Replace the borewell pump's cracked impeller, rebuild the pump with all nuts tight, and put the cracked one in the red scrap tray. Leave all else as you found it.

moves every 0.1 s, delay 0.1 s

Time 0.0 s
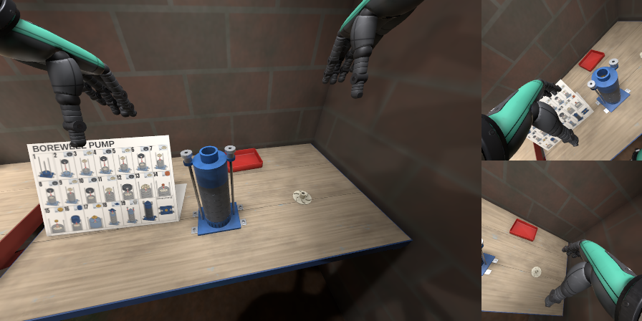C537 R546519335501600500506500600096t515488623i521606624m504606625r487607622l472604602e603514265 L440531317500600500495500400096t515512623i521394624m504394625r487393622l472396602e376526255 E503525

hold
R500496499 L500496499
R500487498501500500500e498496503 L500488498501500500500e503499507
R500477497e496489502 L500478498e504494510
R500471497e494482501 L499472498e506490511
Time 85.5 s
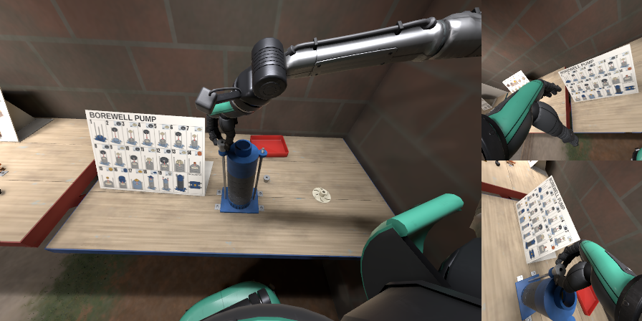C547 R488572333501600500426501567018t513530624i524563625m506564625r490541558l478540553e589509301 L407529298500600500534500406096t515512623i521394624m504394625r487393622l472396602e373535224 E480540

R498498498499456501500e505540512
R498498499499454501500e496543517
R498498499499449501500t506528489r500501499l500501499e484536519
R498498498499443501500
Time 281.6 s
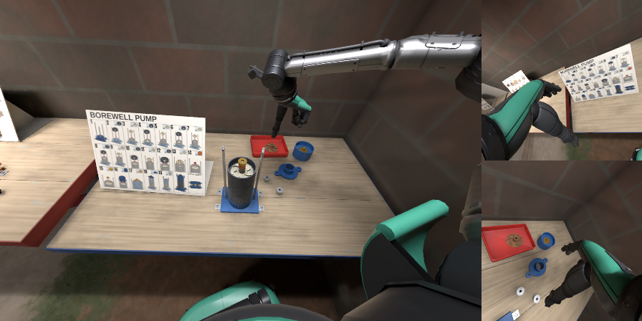C547 R543583367506600493578500563096t515487623i524606624m507606626r490540566l478539560e588515305 L407529298500600500534500406096t515512623i521394624m504394625r487393622l472396602e374536225 E480540

R552534542502469501500
R550536541502469501500
R549540540501469501500
R546542537501469501500
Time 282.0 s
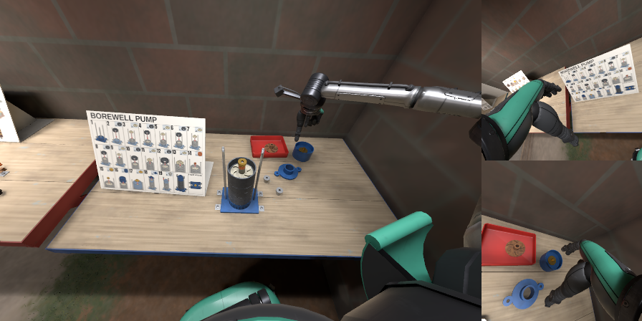C547 R564598385507600496543500590096t515488623i524606624m507606626r490540566l478539560e602530297 L407529298500600500534500406096t515512623i521394624m504394625r487393622l472396602e374536225 E480540

R539543531501472502500
R528540522502478501500
R515527512503487501500
R505515504
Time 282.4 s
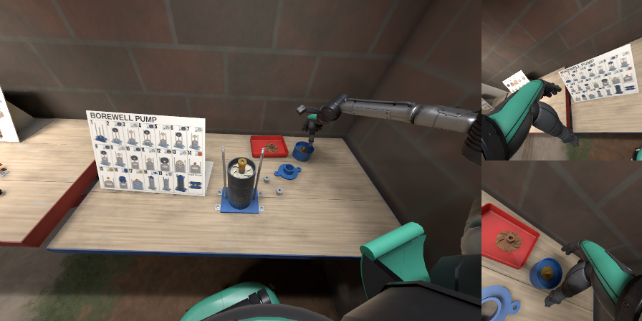C547 R580615397507600498506502600096t515488623i524606624m507606626r490540566l478539560e602536298 L407529298500600500534500406096t515512623i521394624m504394625r487393622l472396602e374536225 E480540

R501507500
R500505499
hold
hold
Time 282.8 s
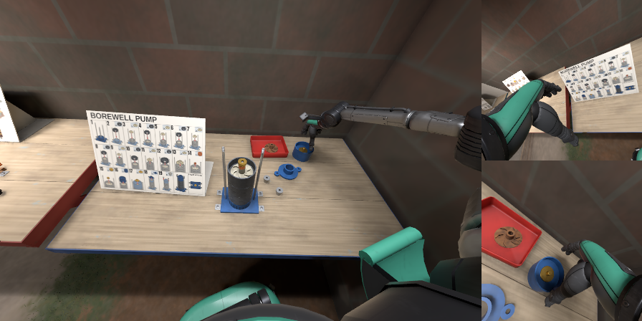C547 R582619398507600500501500600096t515488623i524606624m507606626r490540566l478539560e601538299 L407529298500600500534500406096t515512623i521394624m504394625r487393622l472396602e374536225 E480540

hold
hold
R502510502
R503520503
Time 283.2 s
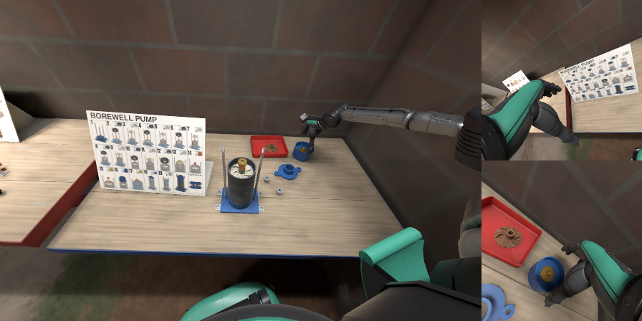C547 R582621398507600500501499600096t515488623i524606624m507606626r490540566l478539560e601538299 L407529298500600500534500406096t515512623i521394624m504394625r487393622l472396602e374536225 E480540

R502522502
R501517501
R500516501e496510503
R500518500
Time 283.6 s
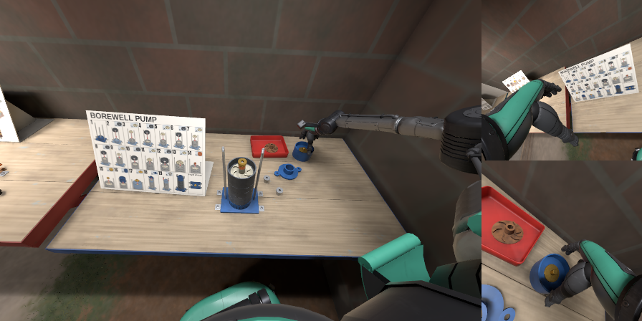C547 R583628399507600500501500600096t515488623i524606624m507606626r490540566l478539560e599541301 L407529298500600500534500406096t515512623i521394624m504394625r487393622l472396602e374536225 E480540

R500514499
R501507500
R500503500
hold
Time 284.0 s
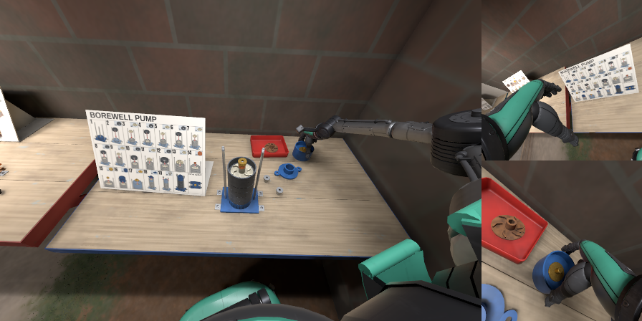C547 R583633399507600500501500600096t515488623i524606624m507606626r490540566l478539560e597543302 L407529298500600500534500406096t515512623i521394624m504394625r487393622l472396602e374536225 E480540

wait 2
Rt500505501i500494501m500495499
Rt500511501i500489501m500489499
Rt500510501i500488501m500488500
R500499500500501500500t500501501i500495500m500494501
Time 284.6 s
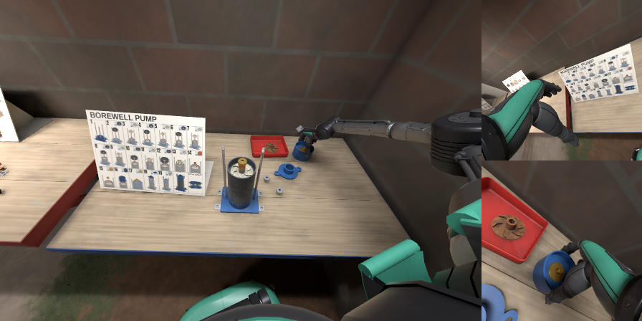C547 R583633399507600500501500600092t515493624i524599625m507600625r490540566l478539560e597544302 L407529298500600500534500406096t515512623i521394624m504394625r487393622l472396602e374536225 E480540

Rt500506501
R500500500500499500500t500520502i499494501m500493500r500501498l501501498
R500500499500499500500t501532500i499488501m500488499r500500497
R500500500500501500500t501533499i499484501m499485498r500500497l501501497
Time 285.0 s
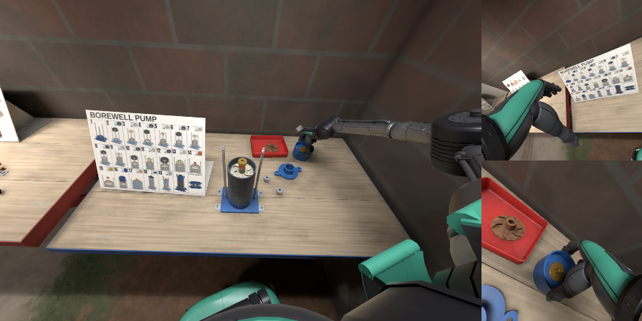C547 R583633399507600500501500600084t515496625i524596625m507596626r490540565l478539559e597544302 L407529298500600500534500406096t515512623i521394624m504394625r487393622l472396602e374536225 E480540

R500500500m499484499r500500497
R500498500t501530499r500500497l500500498
R500487499499499500500m500484499r500500497l500500498
R500473499r500500497l500500498
